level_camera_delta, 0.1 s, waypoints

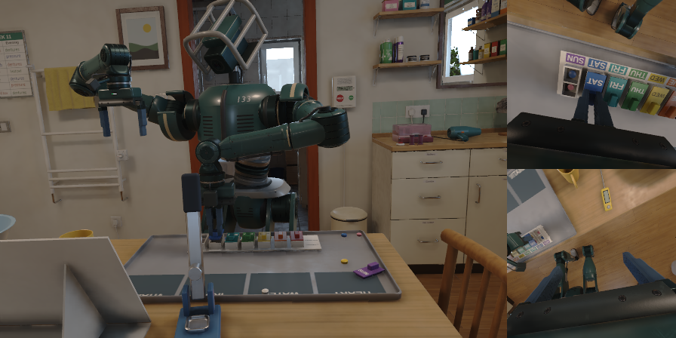R -370 79 1042, 0 100 0, -96 0 29, 110. L -116 335 906, 0 100 -1, 100 0 -6, 11. Base. Camera 1191, -1 19 98, 100 5 0

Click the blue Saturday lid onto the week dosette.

R500500500 L500510498501500499489 B500500500
